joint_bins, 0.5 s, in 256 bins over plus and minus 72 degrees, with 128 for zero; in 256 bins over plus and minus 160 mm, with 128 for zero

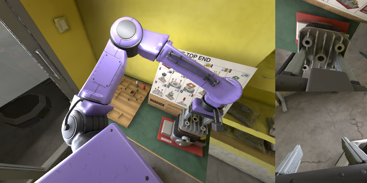R joints 16 27 53 51 -59 -52 36, -100 -287 486, -82 0 -57, 0 100 0, 94. L joints 127 20 61 105 -35 -83 121, 436 28 1045, 1 0 -100, 45 -89 1, 69. Torso joints 777. Base. Head 48 50. Camera 103 57 1489, 43 47 -77, 74 -68 0

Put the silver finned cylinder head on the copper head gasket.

128 128 128 127 128 128 128 255 124 128 127 129 123 131 129 159 129 128 128 128 128 128
